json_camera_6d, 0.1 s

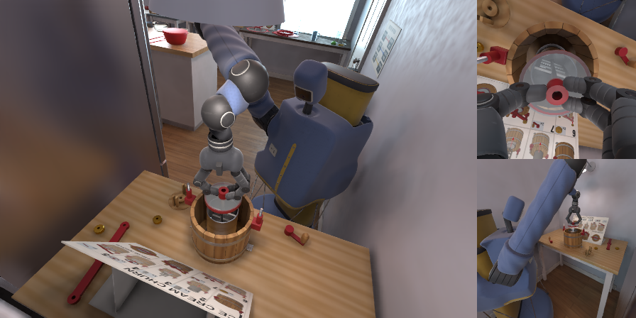R -44 102 652, -1 77 64, 100 5 -5, 18, tips 0 -23 159, 15 18 160, -15 18 160. Base. Camera 738, 8 -76 -65
{"arm": {"position": [-0.044, 0.102, 0.652], "rotation": [0.065, -0.640, 0.766, 0.998, 0.047, -0.045], "gripper": 0.018, "thumb": [0.000, -0.023, 0.159], "index": [0.015, 0.018, 0.160], "middle": [-0.015, 0.018, 0.160]}, "base": [0.000, 0.000, 0.000]}

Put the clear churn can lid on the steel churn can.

{"arm": {"position": [-0.045, 0.106, 0.655], "rotation": [0.065, -0.640, 0.766, 0.998, 0.047, -0.045], "gripper": 0.003, "thumb": [0.000, -0.016, 0.156], "index": [0.015, 0.011, 0.157], "middle": [-0.015, 0.009, 0.155]}, "base": [0.000, 0.000, 0.000]}
